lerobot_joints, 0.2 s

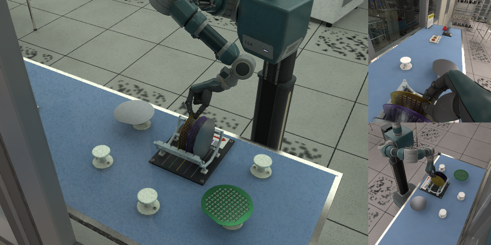R joints 113 0 -116 117 -101 101 17, 449 38 165, 49 10 -87, 25 -97 4, 0, tips 15 41 124, 23 52 125, 6 52 124, -10 43 56, -21 39 53. Torso joints 739. Base. Camera 1197 742 981, -54 -55 -64, -71 70 0
{"j1.pos": 112.9, "j2.pos": 0.1, "j3.pos": -116.4, "j4.pos": 116.7, "j5.pos": -100.5, "j6.pos": 100.6, "j7.pos": 17.4, "grip.pos": 0, "thumb_x.pos": 15.2, "thumb_y.pos": 40.6, "thumb_z.pos": 123.6, "index_x.pos": 23.0, "index_y.pos": 52.1, "index_z.pos": 124.8, "middle_x.pos": 6.0, "middle_y.pos": 52.0, "middle_z.pos": 124.4, "ring_x.pos": -9.9, "ring_y.pos": 43.1, "ring_z.pos": 55.8, "little_x.pos": -20.9, "little_y.pos": 39.4, "little_z.pos": 53.2, "t1.pos": 738.7, "forward.pos": 0.0, "left.pos": 0.0, "turn_left.pos": 0.0}

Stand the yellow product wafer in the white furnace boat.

{"j1.pos": 112.4, "j2.pos": -0.1, "j3.pos": -116.8, "j4.pos": 116.5, "j5.pos": -100.9, "j6.pos": 100.4, "j7.pos": 17.6, "grip.pos": 0, "thumb_x.pos": 17.2, "thumb_y.pos": 55.5, "thumb_z.pos": 117.7, "index_x.pos": 21.6, "index_y.pos": 44.3, "index_z.pos": 121.6, "middle_x.pos": 5.2, "middle_y.pos": 45.4, "middle_z.pos": 120.6, "ring_x.pos": -10.1, "ring_y.pos": 43.3, "ring_z.pos": 55.2, "little_x.pos": -20.3, "little_y.pos": 39.3, "little_z.pos": 53.6, "t1.pos": 738.7, "forward.pos": 0.0, "left.pos": -0.1, "turn_left.pos": 0.0}
